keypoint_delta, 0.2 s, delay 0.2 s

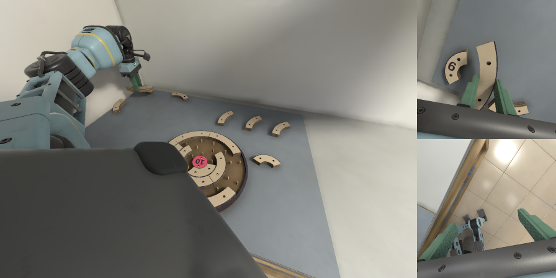R 376 229 -202, 0 100 0, 47 0 -88, 110. L -353 333 670, 1 100 1, -4 1 -100, 28. Base. Head 52 47. Camera 409, 0 73 68, 100 0 0

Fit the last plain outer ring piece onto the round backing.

R500500500 L549497450506499504493499495 B500500500
